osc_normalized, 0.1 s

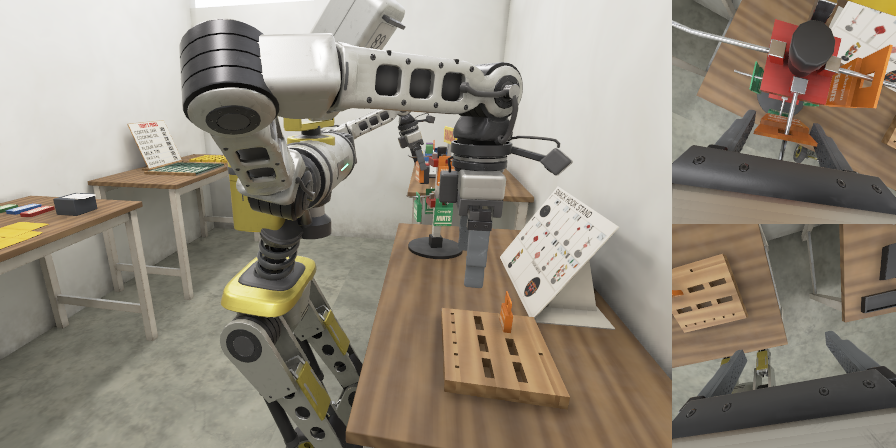R 348 -320 1069, 0 0 -100, 0 -100 0, 110. L 262 589 1040, 33 9 -94, 25 -97 0, 76. Base. Camera 286 -832 1277, -22 93 -31, 97 22 -1

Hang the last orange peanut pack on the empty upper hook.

[0.000, 0.000, 0.000, 0.000, 0.000, 0.000, -1.00, -0.020, -0.006, 0.062, 0.000, 0.000, 0.000, -0.39, 0.000, 0.000, 0.000]
